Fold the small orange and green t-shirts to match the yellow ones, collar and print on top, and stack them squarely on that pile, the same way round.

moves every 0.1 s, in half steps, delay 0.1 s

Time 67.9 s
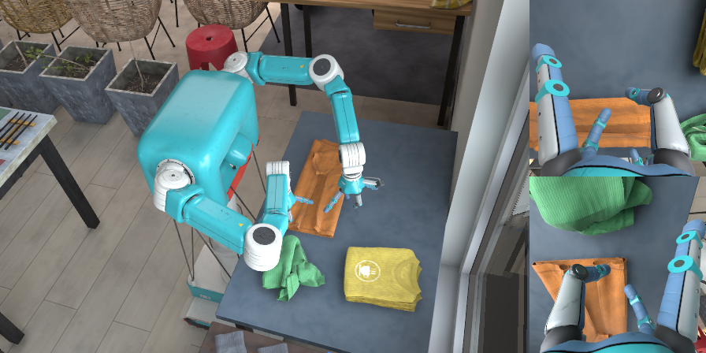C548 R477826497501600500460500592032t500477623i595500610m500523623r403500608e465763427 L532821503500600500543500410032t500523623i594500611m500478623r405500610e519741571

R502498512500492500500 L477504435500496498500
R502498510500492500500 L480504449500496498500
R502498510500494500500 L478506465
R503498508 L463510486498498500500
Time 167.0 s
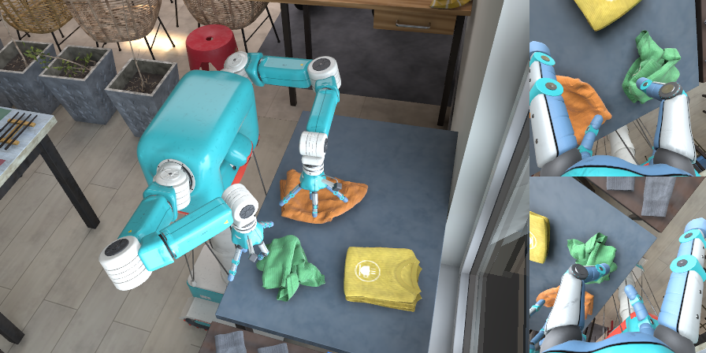C548 R456778431500600500416500555034t500476623i596500609m500524623r404500609e392729399 L501797484494597476503476403070t500542623i596500608m500458623r404500609e517741568

R483502468500490500500 L449526474494512501500
R483502468500492500500 L452526475494514501500
R483504466500492500500 L452528475494514501500
R482506464500492500500 L452534477494514499500
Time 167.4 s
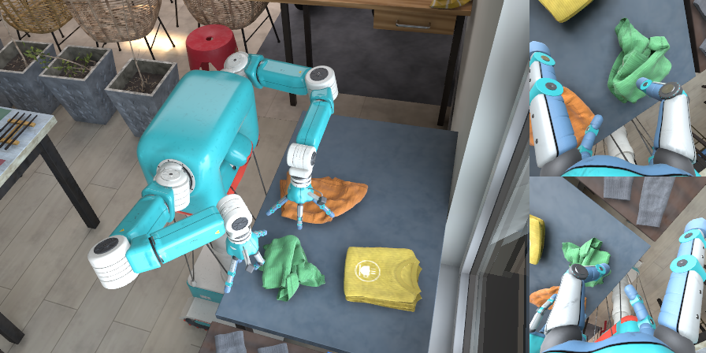C548 R453779424500600500413500549034t500476623i596500609m500524623r404500609e385729400 L490804478491596473494472404070t500542623i596500608m500458623r404500609e514745562

R482508462500492500500 L452540479493514497500
R482506462498492500500 L454546481493514497500
R482506464498492500500 L458550480493514497500
R483504468500494500500 L469554481493512497500
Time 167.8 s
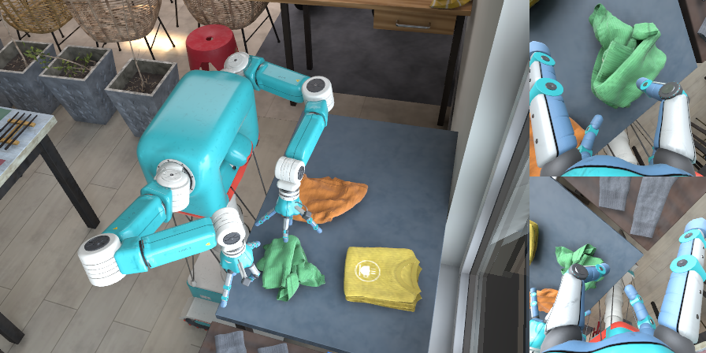C548 R449781416500600500410500544034t500476623i596500609m500524623r404500609e379729402 L480813473490595470484468407070t500542623i596500608m500458623r404500609e511751556

R486502474500494498500 L477554483496510499500
R491498481 L486548486498506500500
R496498486 L490540489
R497498492 L495530493
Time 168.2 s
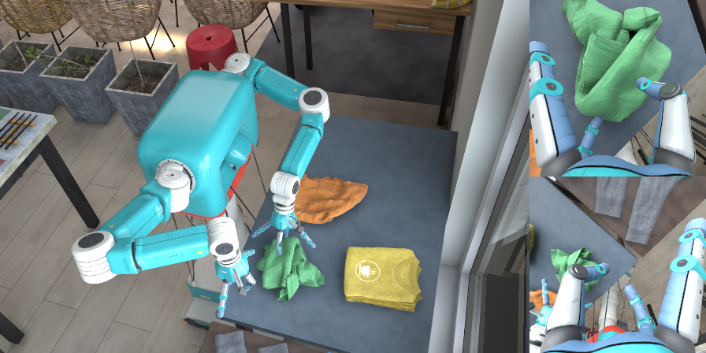C548 R447782411501600500409501541034t500476623i596500609m500524623r404500609e375728404 L476825469488594468478466409070t500542623i596500608m500458623r404500609e507758552

R497498496 L497522494
L497510496
L498502500
hold
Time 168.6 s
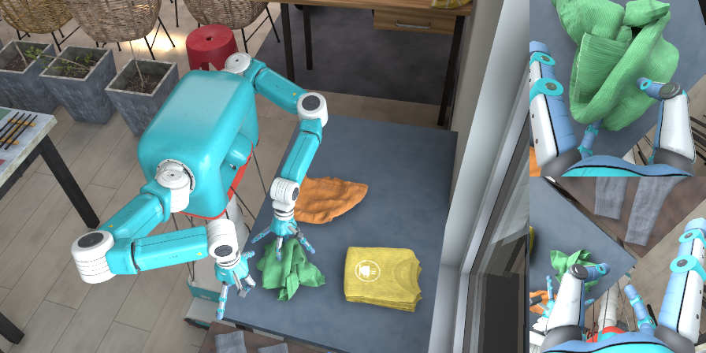C548 R446782410500600500409501541034t500476623i596500609m500524623r404500609e374728404 L475829468488594468478466409070t500542623i596500608m500458623r404500609e505762550

hold
hold
hold
L500498500
hold
L500498500
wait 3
L498500500
L498504498498502498500
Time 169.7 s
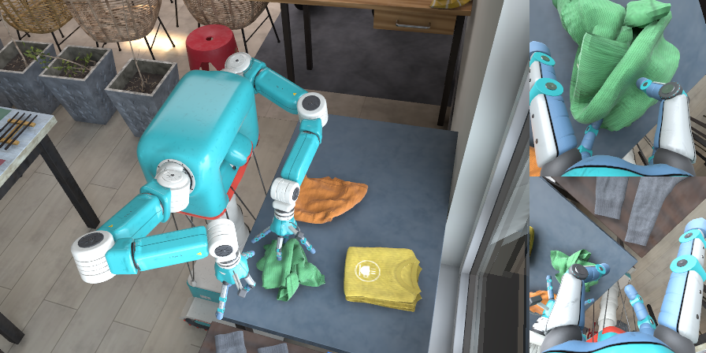C548 R446782410500600500409501541034t500476623i596500609m500524623r404500609e374728404 L476829468488594468478466409070t500542623i596500608m500458623r404500609e506762551

L497508496
L497510496
L497510496
L497508496
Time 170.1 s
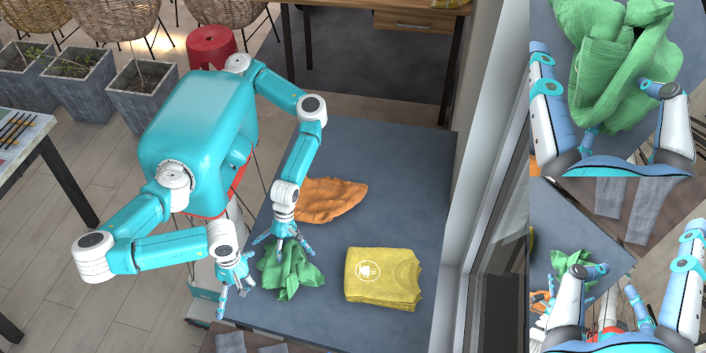C548 R446782410500600500409501541034t500476623i596500609m500524623r404500609e374728404 L475832467489594467477466409070t500542623i596500608m500458623r404500609e505763550

L498508498
L500508498
L499508496
hold
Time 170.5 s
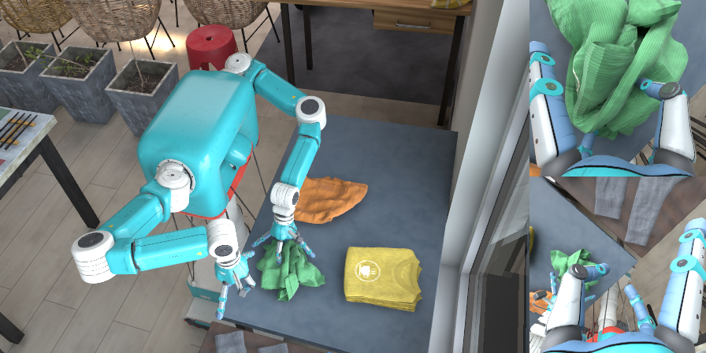C548 R446782410500600500409501541034t500476623i596500609m500524623r404500609e374728404 L475834467489594467477466409070t500542623i596500608m500459623r404500609e504764550

L498502500m500499500
L498498500
Lt500500499
hold
Lm500498501
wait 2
Lt500495500m500505500
Lt500496501
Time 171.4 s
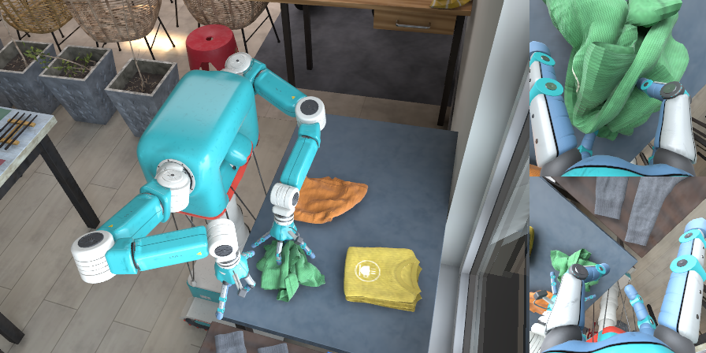C548 R446782410500600500409501541034t500476623i596500609m500524623r404500609e374728404 L475834467489594468477466409069t500542622i596500608m500459623r404500609e504764549

Lt500496501m500505500
Lt500496500m500505500
Lt500495500m500505500
Lt500495500m500505500
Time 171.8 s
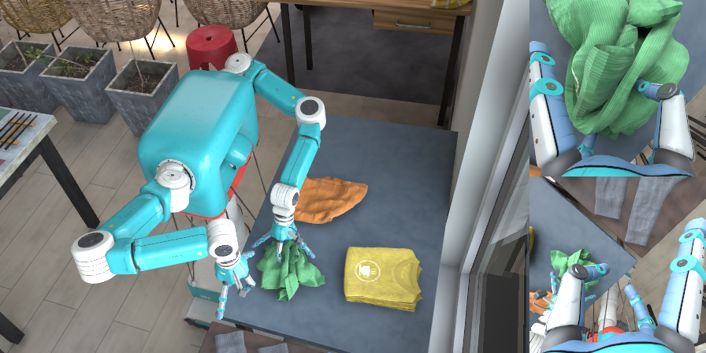C548 R446782410500600500409501541034t500476623i596500609m500524623r404500609e374728404 L475834467489594468477466409060t500537623i596500608m500464623r404500609e504764549

Lt500495500m500505500
Lt500495500m500505500
Lt500495500m500505500
Lt500495500m500505500
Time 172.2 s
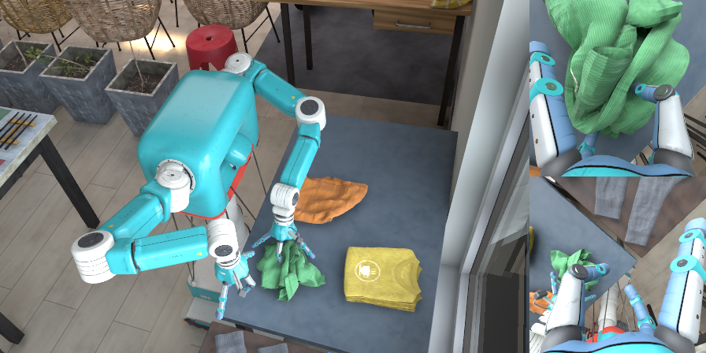C548 R446782410500600500409501541034t500476623i596500609m500524623r404500609e374728404 L475834467489594467477466409050t500532623i596500608m500469623r404500609e504764549

Lt500494500m500505500
Lt500494500m500505500
Lt500494500m500505500
Lt500494500m500505500
